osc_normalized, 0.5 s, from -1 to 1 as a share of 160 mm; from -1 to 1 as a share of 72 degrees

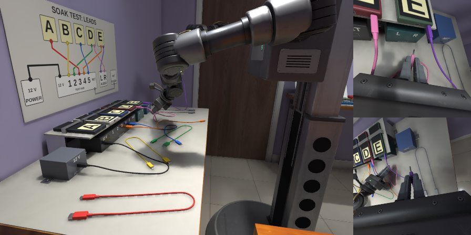R 526 -325 224, 39 29 -87, 0 -95 -31, 8. L 591 -106 52, 59 -42 -69, -33 -91 26, 8. Base. Camera 314 873 321, 15 -95 -29, -99 -16 2

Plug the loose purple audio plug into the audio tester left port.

[0.000, 0.000, 0.000, 0.000, 0.000, 0.000, 1.00, 0.095, -0.076, -0.004, -0.097, 0.048, 0.225, 1.00, 0.000, 0.000, 0.000]
